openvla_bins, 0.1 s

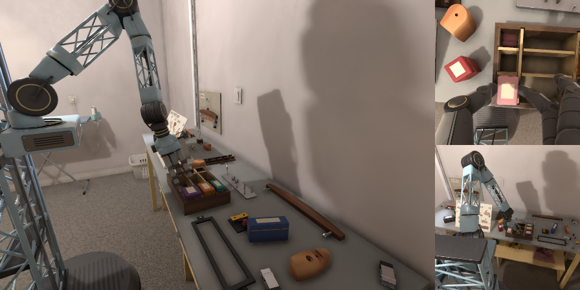R -186 114 946, 25 88 40, 44 26 -86, 38, tips 0 -32 176, 30 100 173, 0 30 178, -30 101 173. Camera 463, -2 -95 -30

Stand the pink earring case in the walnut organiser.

128 128 128 128 128 128 40 128 127 129 128 128 128 128 130 128 128 130 127
